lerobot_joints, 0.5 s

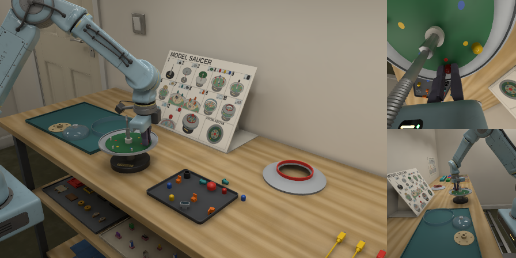R joints 5 31 -33 107 7 56 -4, 479 -232 90, 0 0 -100, 87 50 0, 12. Torso joints 430. Base. Camera -129 -993 552, 67 62 -41, 68 -73 0
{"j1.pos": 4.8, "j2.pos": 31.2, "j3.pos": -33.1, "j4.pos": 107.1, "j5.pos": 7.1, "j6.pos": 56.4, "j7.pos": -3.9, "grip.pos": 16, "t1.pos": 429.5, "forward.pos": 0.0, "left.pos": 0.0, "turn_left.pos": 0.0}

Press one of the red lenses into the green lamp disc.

{"j1.pos": 6.8, "j2.pos": 32.5, "j3.pos": -31.8, "j4.pos": 105.3, "j5.pos": 6.6, "j6.pos": 60.7, "j7.pos": -6.2, "grip.pos": 0, "t1.pos": 429.5, "forward.pos": 0.0, "left.pos": 0.0, "turn_left.pos": 0.0}
